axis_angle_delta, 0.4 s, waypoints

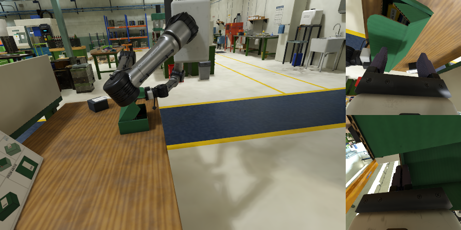R 347 -56 939, 98 18 -10, -18 98 2, 2. L 341 117 1041, 13 -14 -98, 93 36 7, 70. Base. Camera 77 1099 1332, 3 -90 -43, -100 -1 -6

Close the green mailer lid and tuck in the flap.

right position: 0.0 0.0 0.0; rotation: 0.68 -0.65 -0.33 0.3; gripper: 0.1
left position: -0.9 -6.0 -1.3; rotation: 0.63 0.49 -0.60 13.4
base: 0.0 0.0 0.0
